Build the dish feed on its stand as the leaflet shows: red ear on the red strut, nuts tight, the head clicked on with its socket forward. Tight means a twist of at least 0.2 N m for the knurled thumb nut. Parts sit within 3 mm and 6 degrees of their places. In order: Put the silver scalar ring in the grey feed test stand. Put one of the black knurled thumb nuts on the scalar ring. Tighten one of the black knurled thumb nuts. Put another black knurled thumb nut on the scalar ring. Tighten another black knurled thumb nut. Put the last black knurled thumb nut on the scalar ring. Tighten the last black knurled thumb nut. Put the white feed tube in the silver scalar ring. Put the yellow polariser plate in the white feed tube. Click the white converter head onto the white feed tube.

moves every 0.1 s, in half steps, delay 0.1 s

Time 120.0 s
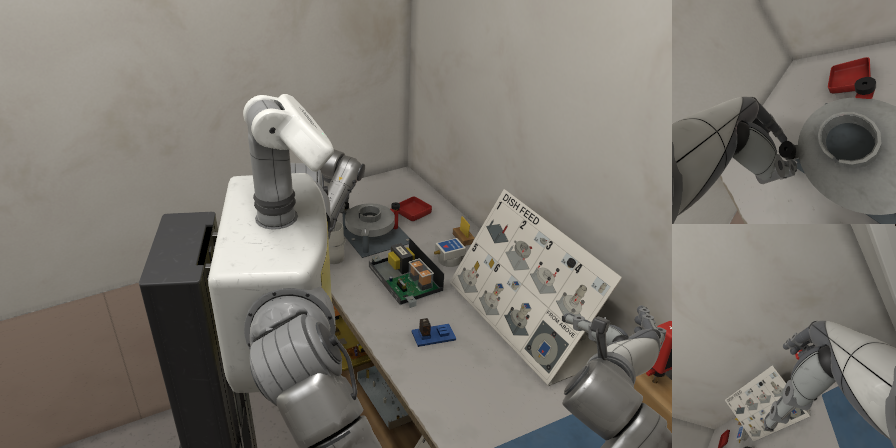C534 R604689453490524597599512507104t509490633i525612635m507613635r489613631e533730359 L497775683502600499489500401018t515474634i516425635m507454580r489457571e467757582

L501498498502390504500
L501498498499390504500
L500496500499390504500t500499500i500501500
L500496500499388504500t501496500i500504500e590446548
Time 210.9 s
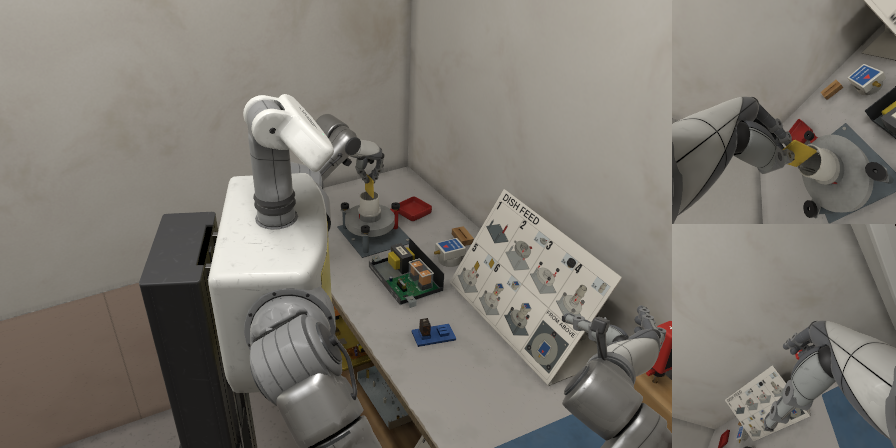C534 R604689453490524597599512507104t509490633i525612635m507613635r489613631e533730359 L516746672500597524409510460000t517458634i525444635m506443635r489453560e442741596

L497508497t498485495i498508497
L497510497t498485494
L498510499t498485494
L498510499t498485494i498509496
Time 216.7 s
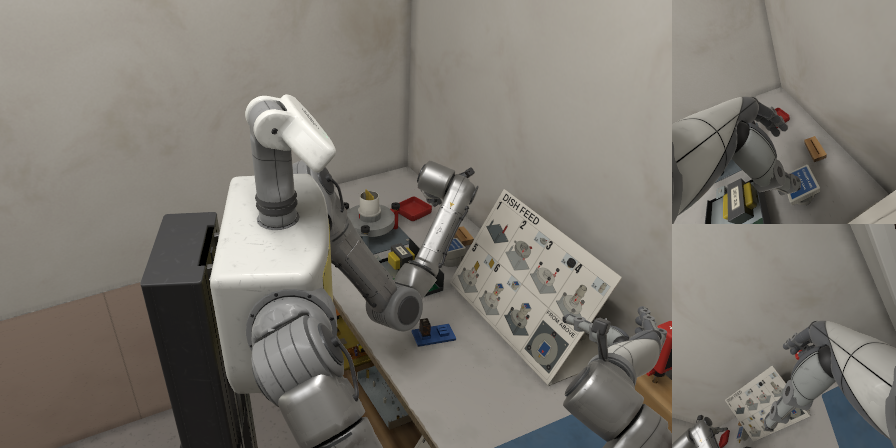C534 R605689453490523597599512507104t509490633i525612635m507613635r489613631e533730359 L570753640539591517529505405075t511495634i526403636m507403636r489457572e524756541

L503578497497496497500e471516481
L497570500e456522497
L497556500e458522507
L497540500e471514504
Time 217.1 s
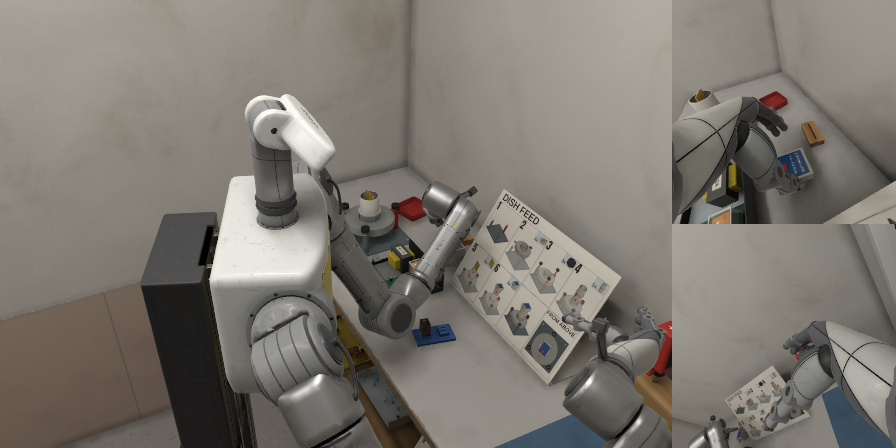C534 R604689453490523597599511507104t509490633i525612635m507613635r489613631e533730359 L572770638540591514535500406075t511495634i526403636m507403636r489457572e520758538

L498524499
L498512499
L497506500
hold
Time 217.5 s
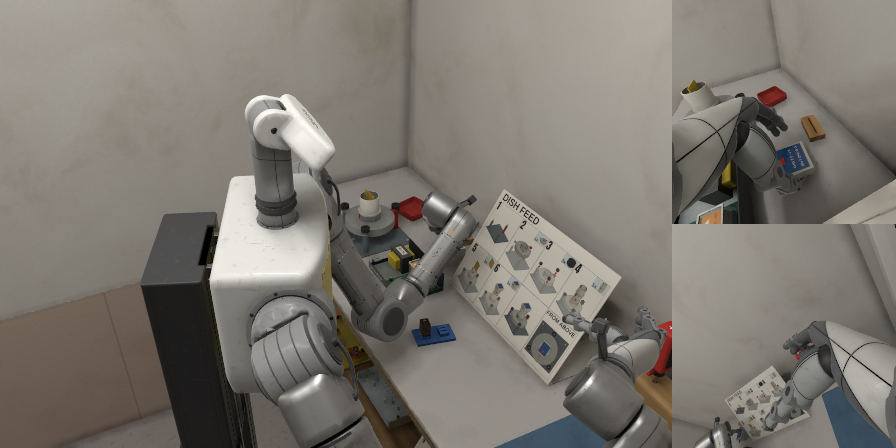C534 R604689453490523597599512507104t509490633i525612635m507613635r489613631e533730359 L572775638540591515534500406075t511495634i526403636m507403636r489457572e516760538

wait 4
L499500502
hold
hold
hold
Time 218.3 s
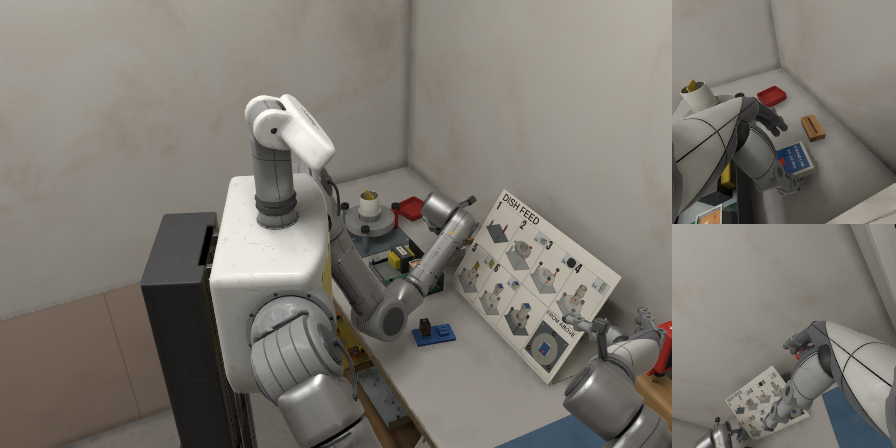C534 R604689453490523597599512507104t509490633i525612635m507613635r489613631e533730359 L572775638540591514534500406075t511495634i526403636m507403636r489457572e516761538

L499514502
L499530502
L499542502
L498542499t500497500i500501500m500502500e476510504
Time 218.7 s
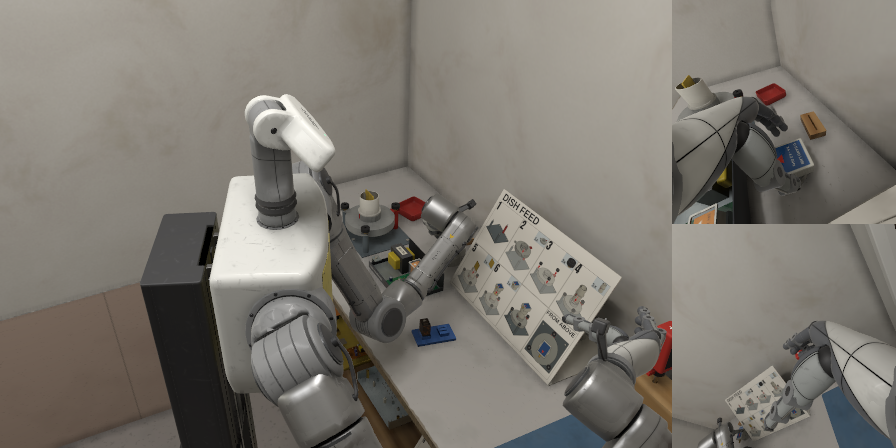C534 R604689453490523597599512507104t509490633i525612635m507613635r489613631e533730359 L572779638540591514534500406075t511495634i526403636m507403636r489457572e515761538

L498536499t500496501i500501500m500501500e476510507
L497526500t501490500i500503500m500504499r500500498
L499514502t500499500i500502500m500501500r500500499
L497504500t500496500i500502500m500503500
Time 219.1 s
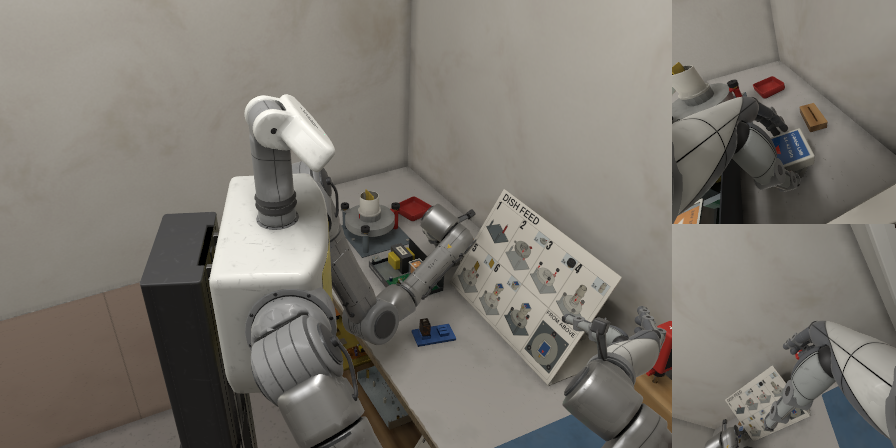C534 R604689453490523597599512507104t509490633i525612635m507613635r489613631e533730359 L572786638540591514534500406067t512489634i526405636m507406635r489457571e511763538

Lt499504500m500499500r500500501
Lt500499500i500501500m500502500
Lt501496500i500504500m500504500
Lt501496500i500505500m500505500
Lt501496500m500505500
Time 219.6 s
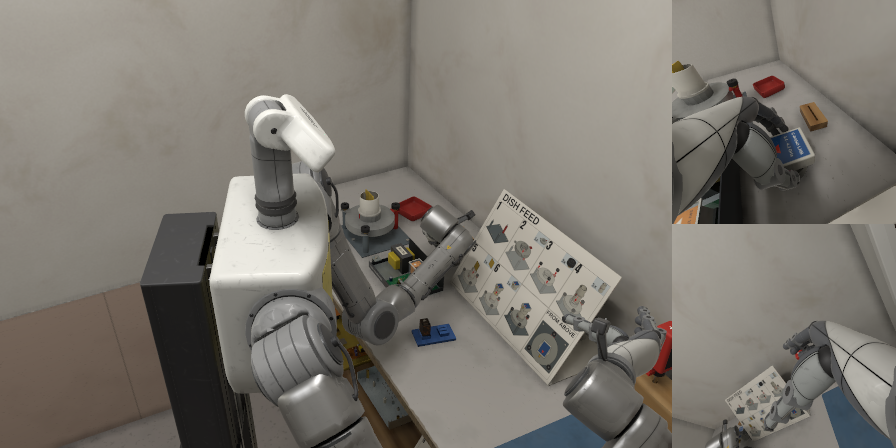C534 R604689453490523597599512507104t509490633i525612635m507613635r489613631e533730359 L572787638540591514534500406065t512488634i526407636m507408635r489457571e511763538

Lt501496500i500505500m500505500
Li500505500m500505500
Lt500501500i500505500m500505500
Li500505500m500501500
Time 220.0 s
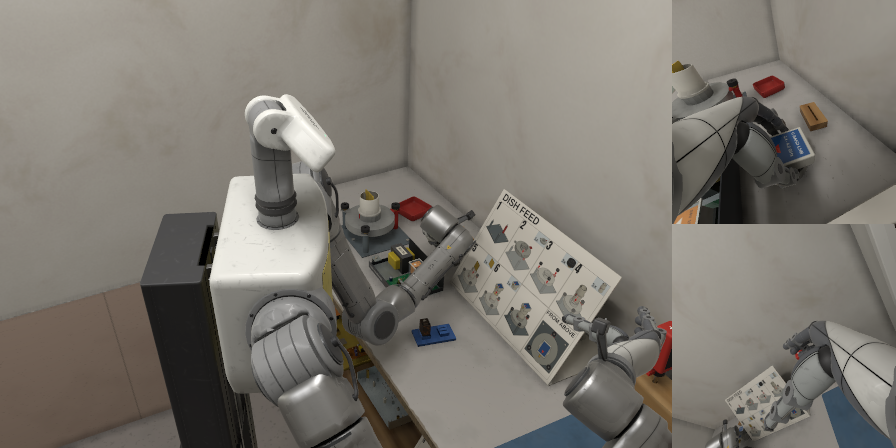C534 R604689453490523597599512507104t509490633i525612635m507613635r489613631e533730359 L572787638540591514534500406054t513486634i526415636m507415636r489457571e511763538

Lt500493499i500503499m500503499
Lt502475496i499509499m500510498r500500497
Lt504461490i498516497m500517495
Lt504459488i498519496m500519494r500500497
Lt504459487i498522495m499522493r500500497
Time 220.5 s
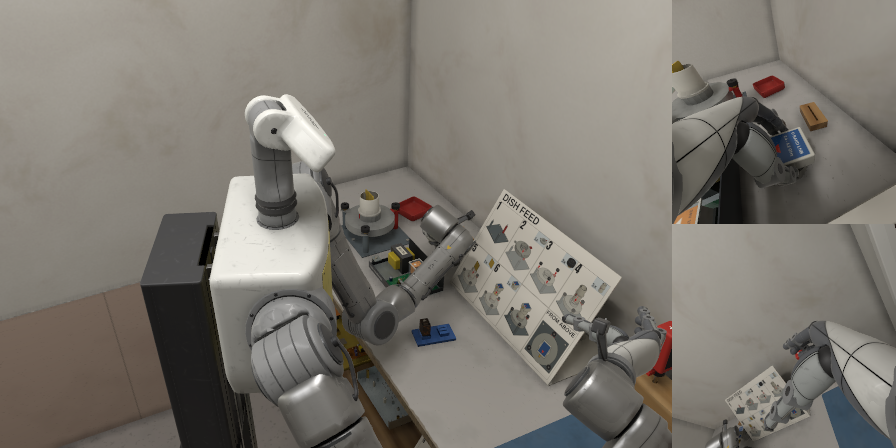C534 R604689453490523597599512507104t509490633i525612635m507613635r489613631e533730359 L572787638540591514534500406050t513482634i525416635m507416635r489457569e511763538

Lt504459487r500500497
Lt504459487r500500497
Lt504459487r500499497
Lt504459487r500499497
L497494500t504459487r500499497
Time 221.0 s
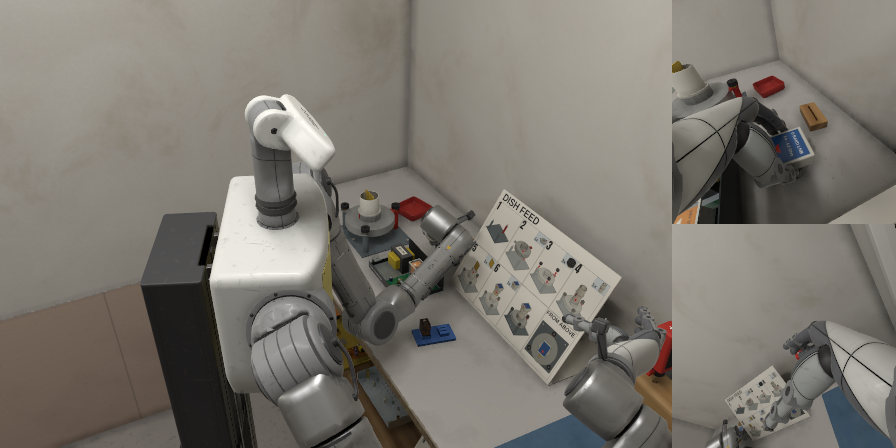C534 R604689453490523597599512507104t509490633i525612635m507613635r489613631e533730359 L572787638540591514534500406050t513482634i525416635m507416635r489457565e511763538

L497478500t504459487
L498456499t504459487r500499498
L500430500t504459487
L500410500t504459487r500498499
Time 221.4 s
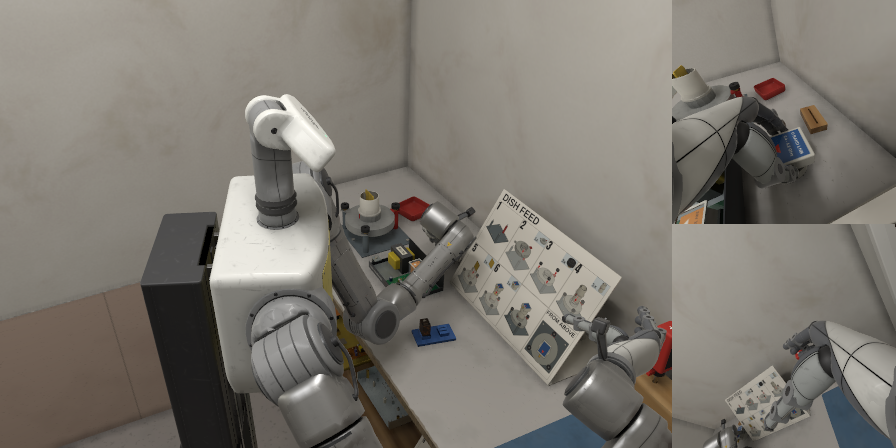C534 R604689453490523597599512507104t509490633i525612635m507613635r489613631e533730359 L572783638540591514534500406050t513482634i525416635m506416635r489455561e512762538

L499390502t504459487
L497376500t504459487
L497366500t503459487
L496366502t503459487e557464547
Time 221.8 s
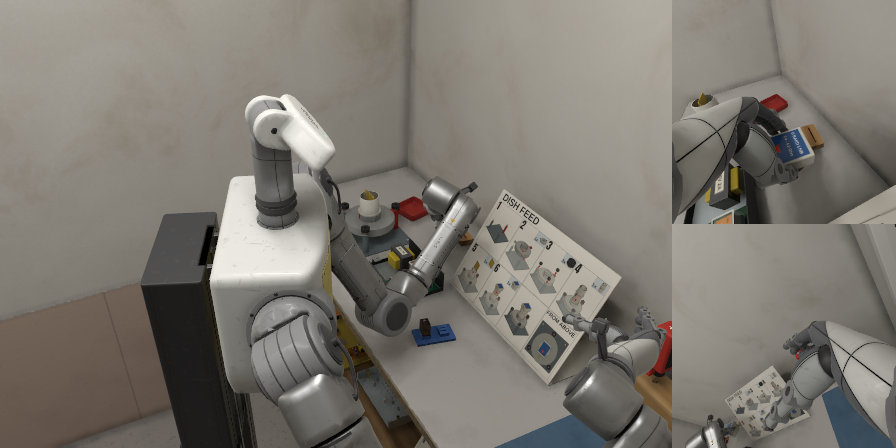C534 R604689453490523597599512507104t509490633i525612635m507613635r489613631e533730359 L572762638540590515534500406050t513482634i525416635m506416635r489453560e519759542

L484372510t503459487
L464386522t503459487
L430424541500498500500t503459487
L402464556500496500500t503459487
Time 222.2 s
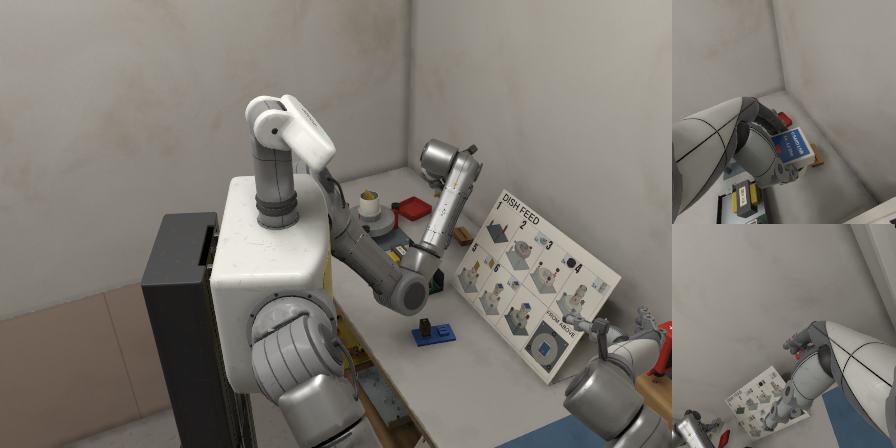C534 R604689453490523597599512507104t509490633i525612635m507613635r489613631e533730359 L570740640540590515534500406050t513482634i525416635m506416635r489453560e530751552

L386490567t503459487
L383494567500496500500t503459487e452508562
L384498565t503459487e446508562
L384498565502496501500t503459487e446504559
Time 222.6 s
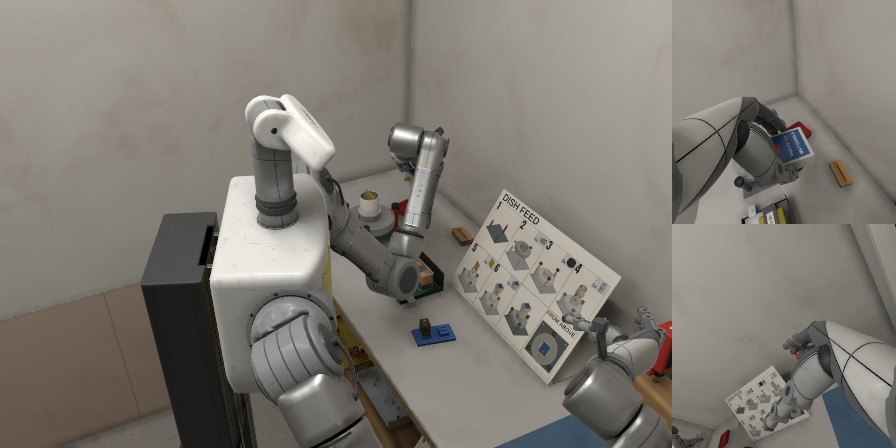C534 R604689453490523597599511507104t509490633i525612635m507613635r489613631e533730359 L548733653540590515536500407050t513482634i525416635m506416635r489453560e523751565

L388496563502496501500t503459487e449500556
L395496559500494500500t503459487e450498552
L410508550t503459487
L427522538t503459487
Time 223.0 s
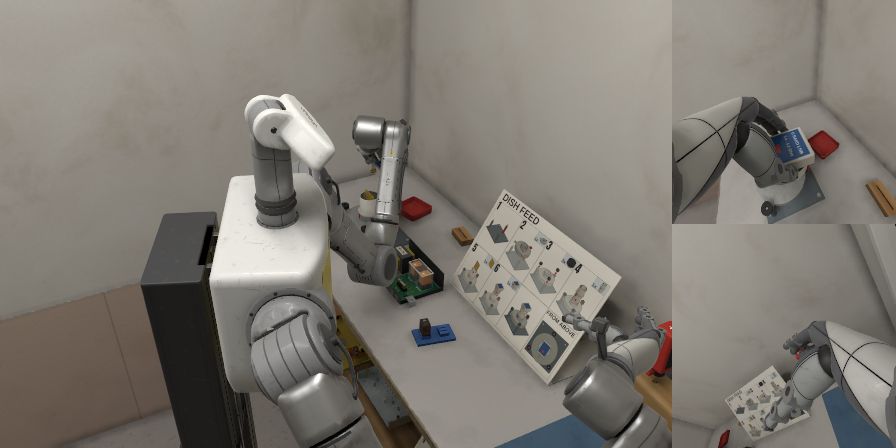C534 R604689453490524597599512507104t509490633i525612635m507613635r489613631e533730359 L525733666539591516539500408050t513482634i525416635m506416635r489453560e512752577

L457538521502498501500t503459487
L482548506t503459487
L497542497t502459487
L500528497t502459487
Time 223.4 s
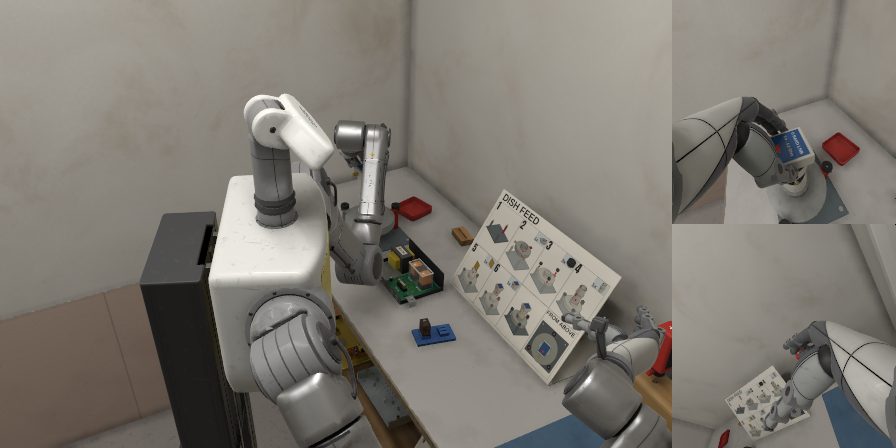C534 R604689453490524597599512507104t509490633i525612635m507613635r489613631e533730359 L515740672539591516540500408050t513482634i525416635m506416635r489453560e505754577

L498514499t502459487
L497508497t502459487
Lt502459487
Lt502459487
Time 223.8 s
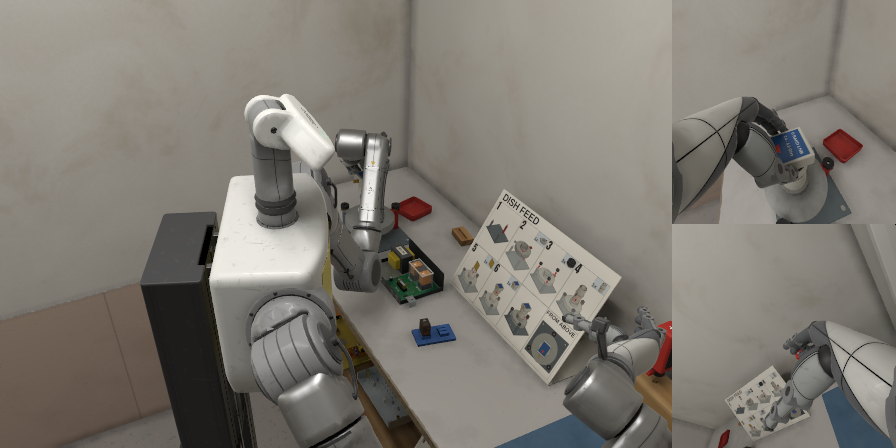C534 R604689453490524597599512507104t509490633i525612635m507613635r489613631e533730359 L515745672539591517540500408050t513482634i525416635m506416635r489453560e504756574

Lt502459487
Lt502459487
Lt502459487
Lt502459487
Lt502459487
L498496496t502459487
Lt502459487
Lt502459487
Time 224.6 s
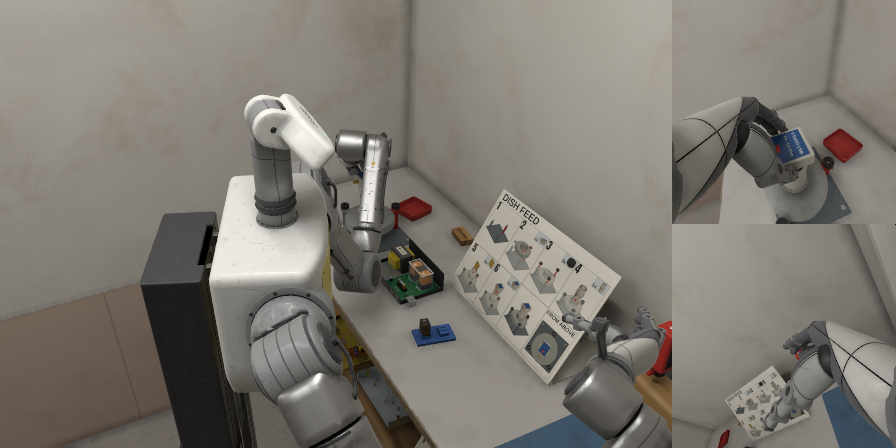C534 R604689453490524597599512507104t509490633i525612635m507613635r489613631e533730359 L515745672538591517540500408050t513482634i525416635m506416635r489453560e504756574

Lt502459487
Lt502459487
L497498497t502459487
L497504497501502498500t501459487
L497508497t501459487
L497508497t501459487
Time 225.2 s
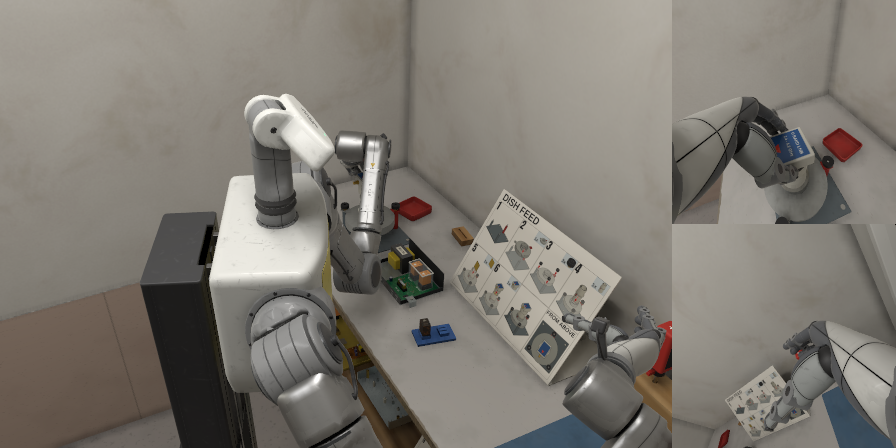C534 R604689453490524597599512507104t509490633i525612635m507613635r489613631e533730359 L515746672539590517539500408050t513482634i525416635m506416635r489453560e504757573

L498508499501500498500t501459487
L498510499t501459487
L498510499t501459487
L498508496t501459487
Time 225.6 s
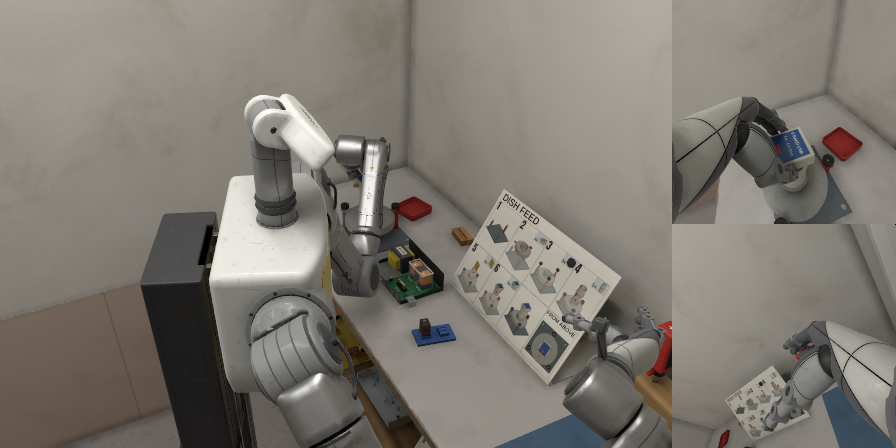C534 R604689453490524597599512507104t509490633i525612635m507613635r489613631e533730359 L515748672540590517539501408050t513482634i525416635m506416635r489453560e504758572

L498506496t501459487
L498506499t501459487
L497506500t501459487
L498506499t501459487
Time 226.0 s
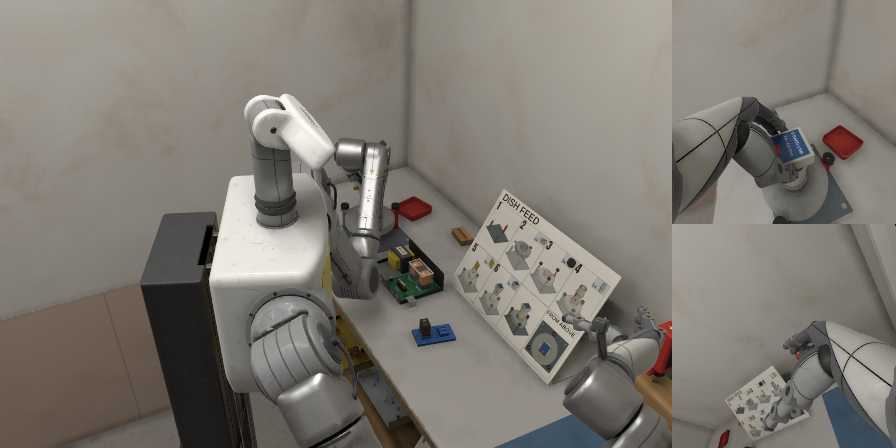C534 R604689453490524597599512507104t509490633i525612635m507613635r489613631e533730359 L515750671540590518539501408050t513482634i525416635m506416635r489453560e503758570

L497506497t501459487i499521496
L497506497t501459487
L497506497t501459487
Lt501459487
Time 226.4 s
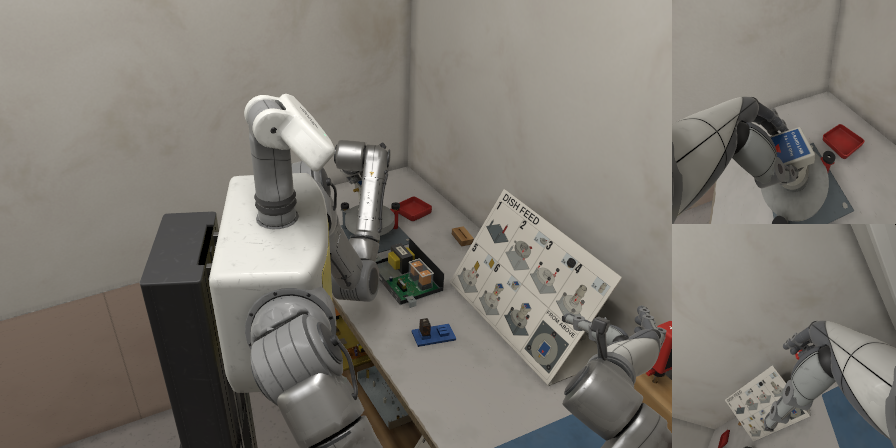C534 R604689453490524597599512507104t509490633i525612635m507613635r489613631e533730359 L515752672540590518539501408050t513482634i526416635m507416635r489453560e503759569

Lt501459487
Lt501459487
Lt501459487
L498504499t501459487
L498510499t501459487
L498514499t501459487
L498518499t501459487
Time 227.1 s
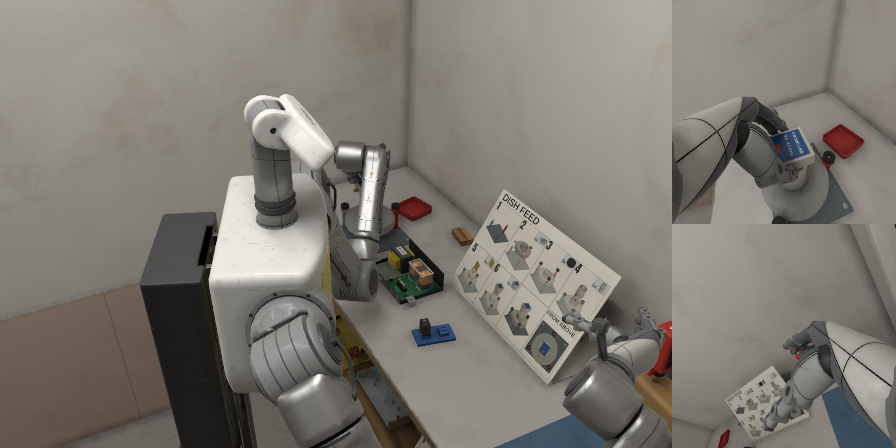C534 R604689453490523597599512507104t509490633i525612635m507613635r489613631e533730359 L515752671540590518539501408050t513482634i526416635m507416635r489453560e503759569

L498522499t501460487
L498524499t501460487
L500526500t504459487i497522495
Lt504460487
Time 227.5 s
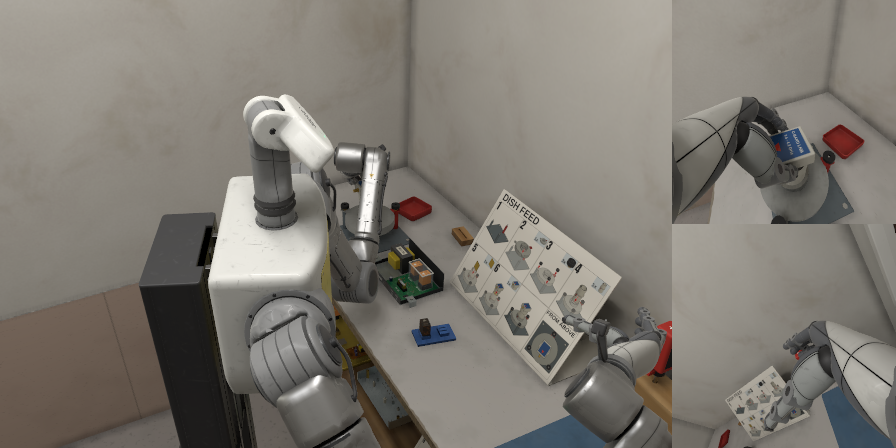C534 R604689453490523597599511507104t509490633i525612635m507613635r489613631e533730359 L515753671540590519539502408049t513481634i527415635m507415635r489453560e502759568

L497526500t504460487
Lt504460487
L497524500t504460487
L497518500t504460487
L499512502t504460487
L497506500t504460487
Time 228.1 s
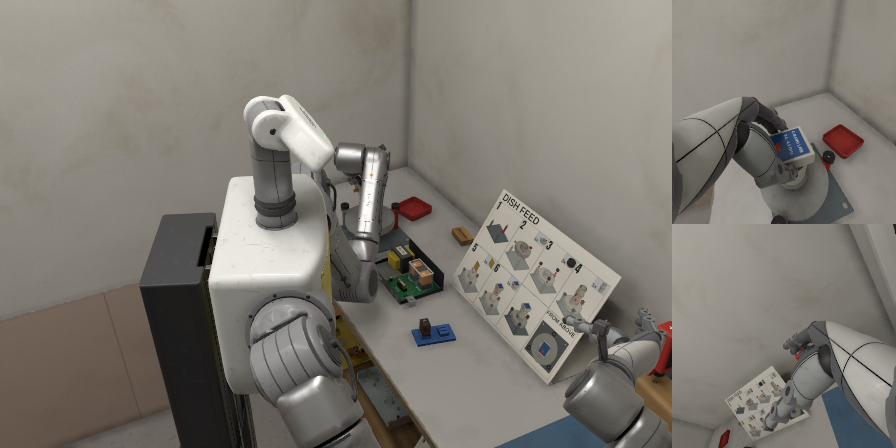C534 R604689452490523597599512507104t509490633i525612635m507613635r489613631e533730359 L515753671540590519539501408049t514481634i526415635m507415635r489453560e502759568

L497502500t504460487
Lt504460487
Lt504460487
Lt504460487
Lt504460487
Lt502475495i499514498m500514497
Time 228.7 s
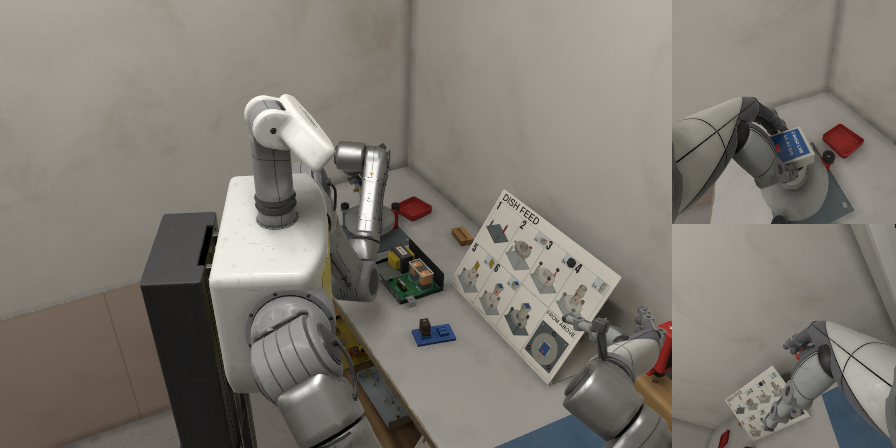C534 R604689453490523597599512507104t509490633i525612635m507613635r489613631e533730359 L515753671540590518539501408050t513482634i526415635m507415635r489453560e503759569

Lt500496500i500502500m500502500
L498502499t500501500i500499500m500499500
hold
L498500499i500499500m500499500
L498496499t500500499m500499500
L498488499t500503500i500496500m500496500
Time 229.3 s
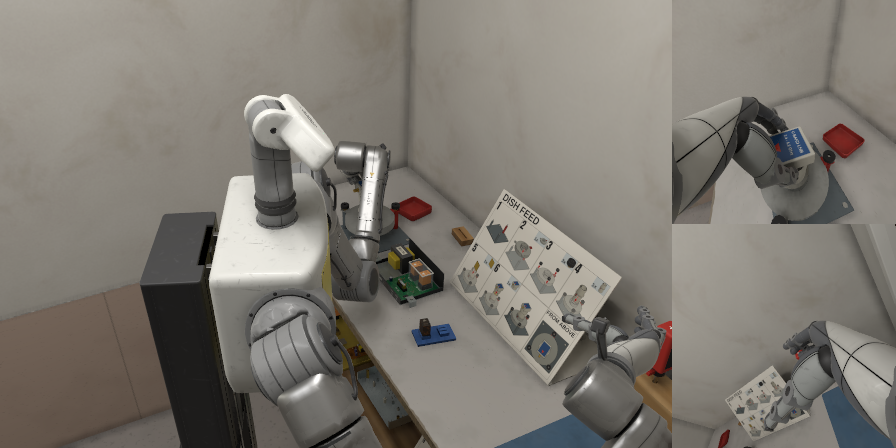C534 R604689453490524597599512507104t509490633i525612635m507613635r489613631e533730359 L515753671540590517539500408054t513484634i526413635m507413635r489453560e503759569

L498474499t499509500i499492500m500492500r500502504
L502456494t498509500i499491500m500492500r500503507
L511436483t499505500i500496500m500496500r500503507
L529428464m500501500r500501506
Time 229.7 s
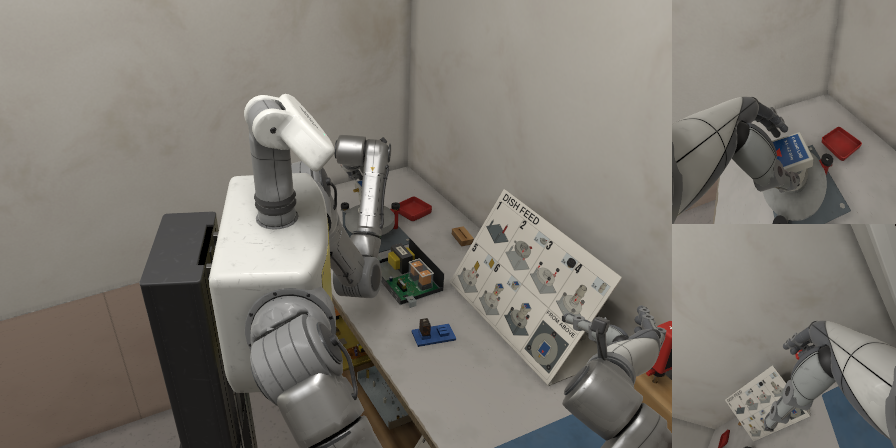C534 R604689453490524597599512507104t509490633i525612635m507613635r489613631e533730359 L516748671540590518539501408068t512491634i525406635m507406636r489455564e504758571

L552434439i500503500r500500504e546486494
L572444419t500499500r500500503e553490474
L578452411
L574456413
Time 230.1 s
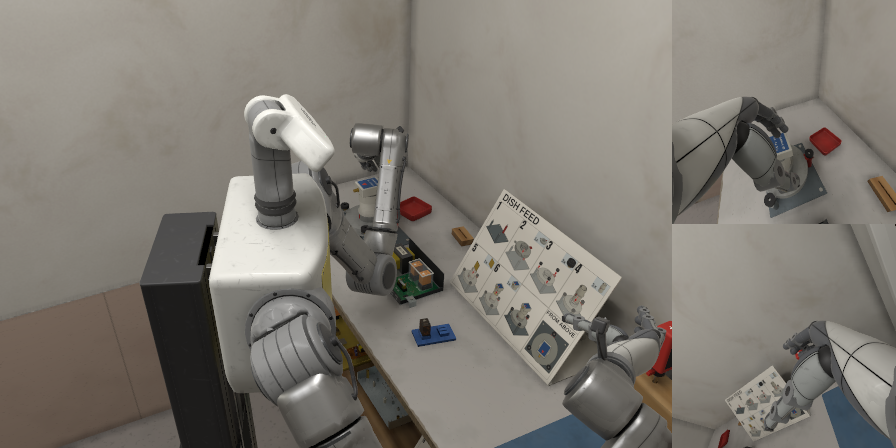C534 R604689453490524597599512507104t509490633i525612635m507613635r489613631e533730359 L528734658539590518540501408068t512492634i525407635m507407636r489457571e513755570

L565460424e566480458
L556466435e573474452
L547472446e562474456
L537478458
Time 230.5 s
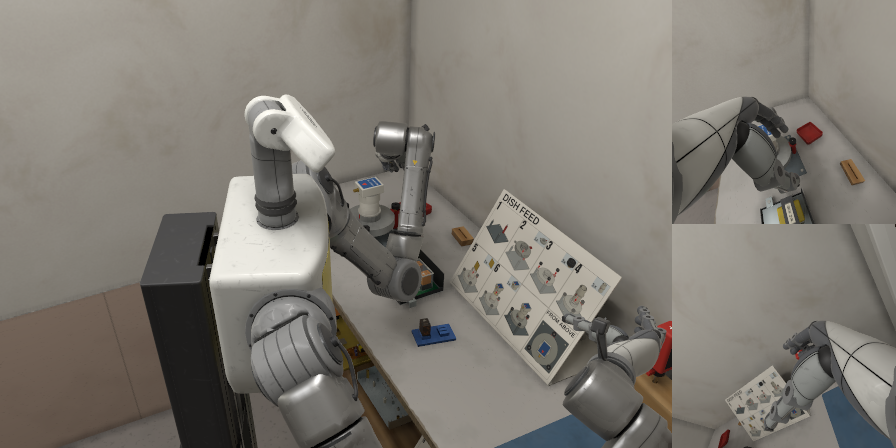C534 R604689453490523597599512507104t509490633i525612635m507613635r489613631e533730359 L541726643540590518540501408068t512491634i525407635m507407636r489457571e526751561

L527484470
L515490481
L506494489
L502498494
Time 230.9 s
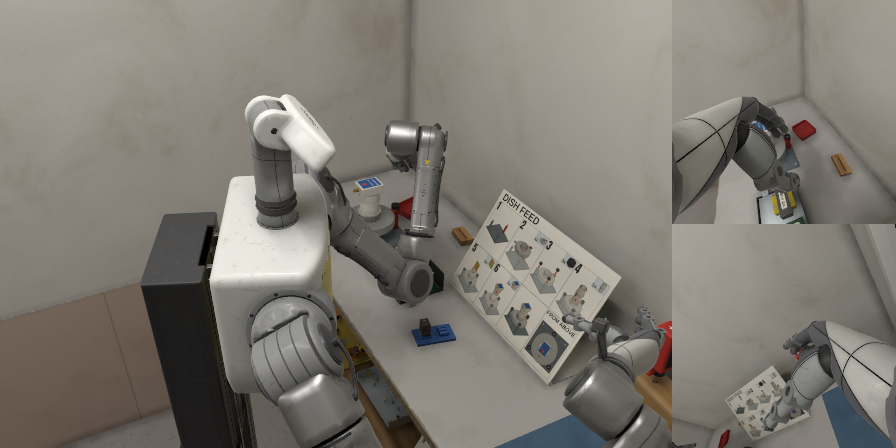C534 R604689453490523597599512507104t509490633i525612635m507613635r489613631e533730359 L546724638539590518540501408068t512491634i525407635m507407636r489457571e532749556

hold
hold
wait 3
L497500503
hold
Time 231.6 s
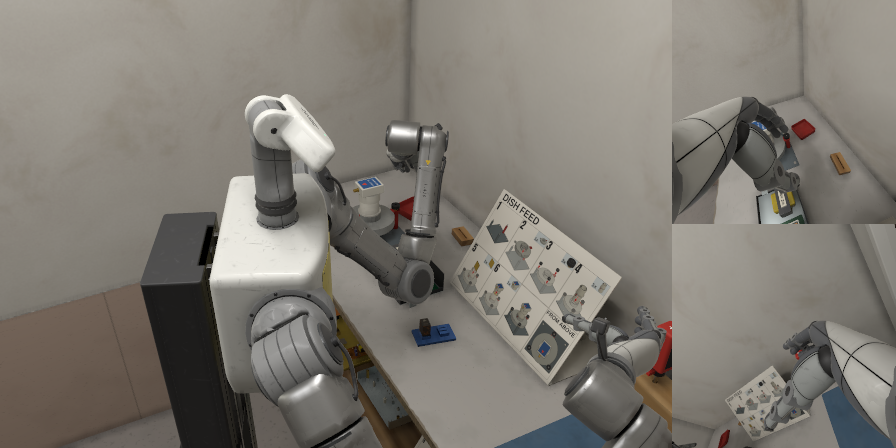C534 R604689453490523597599512507104t509490633i525612635m507613635r489613631e533730359 L547723637540590518539501408068t512491634i525407635m507407636r489457571e532749556

hold
hold
hold
hold
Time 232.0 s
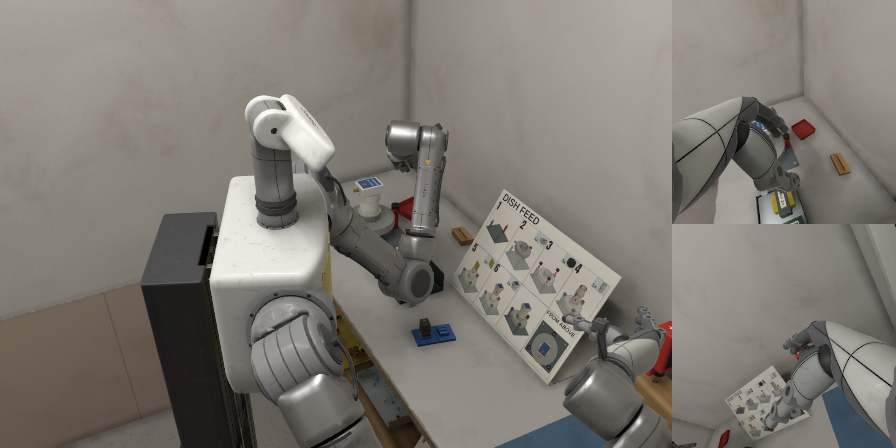C534 R604689453490523597599512507104t509490633i525612635m507613635r489613631e533730359 L547724638540590518539501408068t512491634i525407635m507407636r489457571e532749556

hold
hold
hold
hold
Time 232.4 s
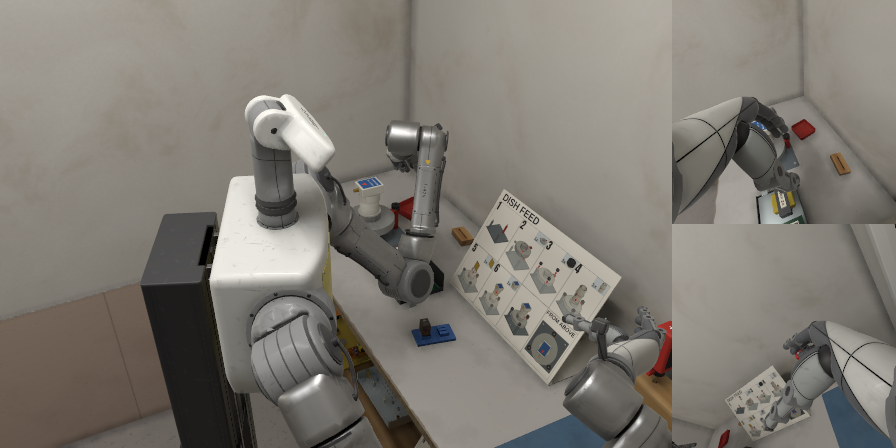C534 R604689453490523597599512507104t509490633i525612635m507613635r489613631e533730359 L547724638540590518539501408068t512491634i525407635m507407636r489457571e532749556

done
